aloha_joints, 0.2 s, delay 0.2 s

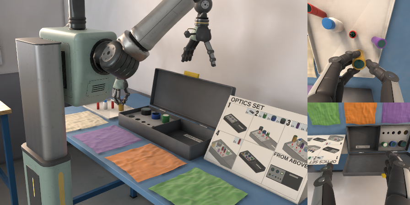R joints -32 146 52 99 -84 45 52, 502 -247 409, 0 0 -100, 0 100 0, 126, tips 0 -75 145, 23 74 147, 0 74 147, -23 74 147. L joints 103 50 -126 90 -64 8 -53, 547 371 60, -1 0 -100, 100 -5 -1, 30, tips 0 25 144, 23 -5 145, 0 -22 146, -23 -1 145. Torso joints 787. Base. Camera -597 -1107 647, 66 69 -30, 73 -69 2
[1.798, 0.869, -2.196, 1.572, -1.122, 0.146, -0.931, 0.24, 0.000, 0.025, 0.144, 0.023, -0.005, 0.145, 0.000, -0.022, 0.146, -0.023, -0.001, 0.145, -0.561, 2.555, 0.907, 1.736, -1.462, 0.777, 0.909, 1.00, 0.000, -0.075, 0.145, 0.023, 0.074, 0.147, 0.000, 0.074, 0.147, -0.023, 0.074, 0.147, 0.787, 0.000, 0.000, 0.000]

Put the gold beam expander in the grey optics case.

[1.886, 0.891, -2.165, 1.615, -1.218, 0.180, -0.923, 0.12, 0.000, 0.018, 0.142, 0.023, -0.002, 0.144, 0.000, -0.016, 0.144, -0.023, 0.001, 0.145, -0.560, 2.554, 0.907, 1.737, -1.462, 0.777, 0.909, 1.00, 0.000, -0.075, 0.145, 0.023, 0.074, 0.147, 0.000, 0.074, 0.147, -0.023, 0.074, 0.147, 0.787, 0.000, 0.000, 0.000]
